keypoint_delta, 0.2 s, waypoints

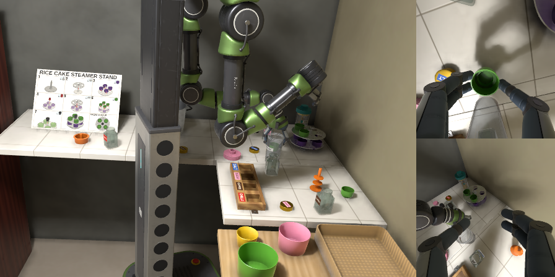R 437 463 1490, 47 65 60, 79 0 -61, 54, tips 0 -36 145, 12 36 147, -12 35 146. L 377 755 1667, 1 100 9, 95 2 -32, 41, tips 0 30 145, 12 -28 147, -12 -29 147. Base. Camera 1708, 3 41 91, 100 -8 0

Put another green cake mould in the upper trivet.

R500500500496500503504500497t500499500i500501500m500500500 L528445511483500506514500497t500490497i500508498m500509498 B500500500
